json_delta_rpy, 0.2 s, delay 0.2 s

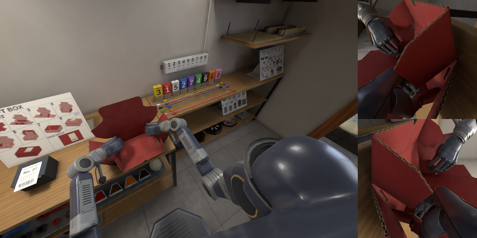R 603 -112 878, 75 -3 -66, 4 100 0, 7, tips 15 32 123, 21 53 126, 4 55 123, -12 54 122, -27 54 109. L 596 108 871, 76 7 -65, -9 100 0, 0, tips 13 -39 123, 21 -51 124, 2 -51 125, -12 -52 120, -28 -50 109. Base. Head -28 46. Camera 102 -39 1475, 61 -32 -72, -47 -88 0

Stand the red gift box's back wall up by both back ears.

{"right": {"position": {"x": -11.9, "y": 0.4, "z": 27.2}, "rotation": {"roll": 0.4, "pitch": 1.1, "yaw": -0.4}, "grip": 0.21, "thumb": {"thumb_x": 0.0, "thumb_y": 3.8, "thumb_z": 0.2}, "index": {"index_x": 0.1, "index_y": -1.9, "index_z": -1.3}, "ring": {"ring_x": 0.0, "ring_y": -1.0, "ring_z": 0.1}}, "left": {"thumb": {"thumb_x": -0.3, "thumb_y": -1.3, "thumb_z": -1.5}, "index": {"index_x": 0.3, "index_y": -1.3, "index_z": 0.7}, "middle": {"middle_x": -0.3, "middle_y": -1.6, "middle_z": 0.8}}}
